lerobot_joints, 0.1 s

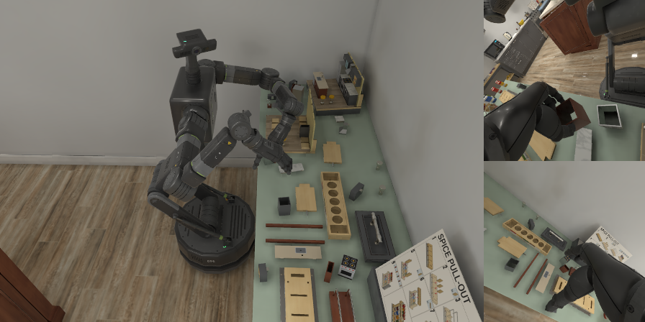R joints -44 88 91 107 92 -98 16, 336 -478 1221, 0 0 -100, 100 0 0, 96, tips 15 -12 123, 21 106 124, 4 106 125, -13 107 122, -28 104 102. L joints 78 11 -81 85 109 -78 -65, 364 -81 953, 1 0 -100, 70 71 1, 28, tips 15 -16 124, 15 -76 125, 6 -44 63, -10 -41 57, -21 -41 52. Torso joints 320. Base. Camera 305 -1383 2124, -6 72 -69, 100 5 -3
{"right_j1.pos": -44.4, "right_j2.pos": 87.9, "right_j3.pos": 90.9, "right_j4.pos": 107.5, "right_j5.pos": 92.3, "right_j6.pos": -97.9, "right_j7.pos": 15.6, "right_grip.pos": 100, "right_thumb_x.pos": 14.9, "right_thumb_y.pos": -12.0, "right_thumb_z.pos": 123.1, "right_index_x.pos": 21.1, "right_index_y.pos": 105.7, "right_index_z.pos": 124.2, "right_middle_x.pos": 3.9, "right_middle_y.pos": 106.3, "right_middle_z.pos": 125.3, "right_ring_x.pos": -12.5, "right_ring_y.pos": 106.7, "right_ring_z.pos": 121.6, "right_little_x.pos": -28.2, "right_little_y.pos": 104.4, "right_little_z.pos": 102.2, "left_j1.pos": 77.8, "left_j2.pos": 11.0, "left_j3.pos": -81.0, "left_j4.pos": 84.5, "left_j5.pos": 108.8, "left_j6.pos": -77.7, "left_j7.pos": -64.9, "left_grip.pos": 30, "left_thumb_x.pos": 15.1, "left_thumb_y.pos": -16.4, "left_thumb_z.pos": 124.0, "left_index_x.pos": 14.8, "left_index_y.pos": -75.8, "left_index_z.pos": 125.2, "left_middle_x.pos": 6.3, "left_middle_y.pos": -43.7, "left_middle_z.pos": 63.4, "left_ring_x.pos": -9.6, "left_ring_y.pos": -40.9, "left_ring_z.pos": 57.0, "left_little_x.pos": -21.5, "left_little_y.pos": -40.6, "left_little_z.pos": 51.6, "t1.pos": 320.4, "forward.pos": 0.0, "left.pos": 0.0, "turn_left.pos": 0.0}

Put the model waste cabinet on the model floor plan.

{"right_j1.pos": -44.5, "right_j2.pos": 87.7, "right_j3.pos": 90.8, "right_j4.pos": 107.6, "right_j5.pos": 92.2, "right_j6.pos": -97.7, "right_j7.pos": 15.5, "right_grip.pos": 100, "right_thumb_x.pos": 14.9, "right_thumb_y.pos": -12.0, "right_thumb_z.pos": 123.1, "right_index_x.pos": 21.1, "right_index_y.pos": 105.6, "right_index_z.pos": 124.3, "right_middle_x.pos": 3.9, "right_middle_y.pos": 106.3, "right_middle_z.pos": 125.3, "right_ring_x.pos": -12.6, "right_ring_y.pos": 106.7, "right_ring_z.pos": 121.6, "right_little_x.pos": -28.2, "right_little_y.pos": 104.3, "right_little_z.pos": 102.2, "left_j1.pos": 77.5, "left_j2.pos": 18.0, "left_j3.pos": -79.6, "left_j4.pos": 87.1, "left_j5.pos": 112.5, "left_j6.pos": -87.3, "left_j7.pos": -77.4, "left_grip.pos": 14, "left_thumb_x.pos": 16.1, "left_thumb_y.pos": -33.7, "left_thumb_z.pos": 121.0, "left_index_x.pos": 16.4, "left_index_y.pos": -58.9, "left_index_z.pos": 122.2, "left_middle_x.pos": 6.3, "left_middle_y.pos": -44.7, "left_middle_z.pos": 62.3, "left_ring_x.pos": -10.6, "left_ring_y.pos": -41.9, "left_ring_z.pos": 56.2, "left_little_x.pos": -21.2, "left_little_y.pos": -40.6, "left_little_z.pos": 51.3, "t1.pos": 321.9, "forward.pos": 0.0, "left.pos": 0.0, "turn_left.pos": 0.0}
